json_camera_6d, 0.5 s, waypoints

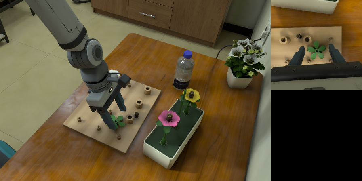R -56 78 731, 31 75 58, -38 66 -65, 64. Camera 631, 4 -69 -72
{"arm": {"position": [-0.056, 0.078, 0.731], "rotation": [0.874, 0.019, -0.486, -0.377, 0.657, -0.653], "gripper": 0.064}}

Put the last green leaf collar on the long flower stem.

{"arm": {"position": [-0.055, 0.093, 0.748], "rotation": [0.877, 0.014, -0.480, -0.369, 0.659, -0.655], "gripper": 0.064}}
